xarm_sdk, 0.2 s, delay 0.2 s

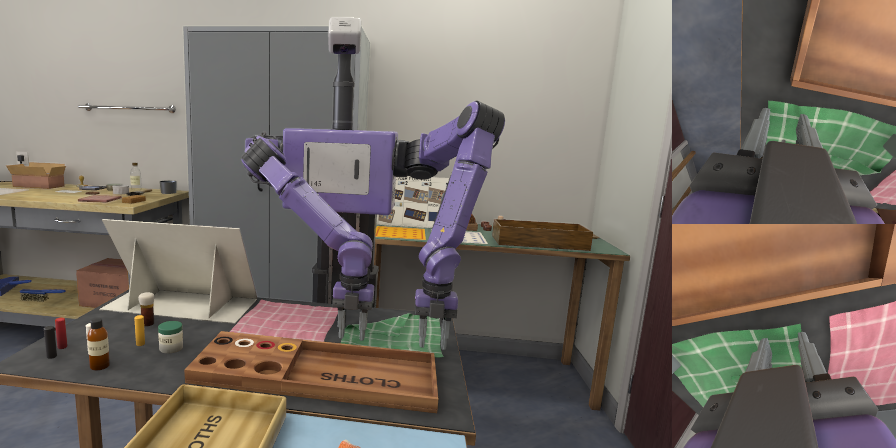R 427 109 35, 0 0 -100, 3 -100 0, 40. L 425 305 35, 0 0 -100, 4 -100 0, 40. Base. Camera 1502 260 533, -96 -18 -20, -19 98 3
right.set_servo_cartesian([426.5, 108.8, 34.7, -180.0, 0.0, 1.5])
right.set_gripper_position(361)
left.set_servo_cartesian([425.2, 304.8, 34.5, 179.9, 0.0, 2.4])
left.set_gripper_position(361)
base.move(0.0, 0.0, 0.0)

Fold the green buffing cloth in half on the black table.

right.set_servo_cartesian([427.5, 107.3, 9.8, -180.0, 0.0, 1.5])
left.set_servo_cartesian([426.3, 302.0, 10.5, 179.9, -0.1, 1.2])
